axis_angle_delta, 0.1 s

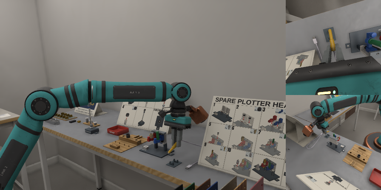R 869 -278 78, -16 -5 -99, -29 96 0, 14. Camera 286 -1141 491, 45 88 -18, 88 -46 -8

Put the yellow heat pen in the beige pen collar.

position: -0.4 0.9 2.0; rotation: 0.29 -0.96 0.00 11.5; gripper: 0.0
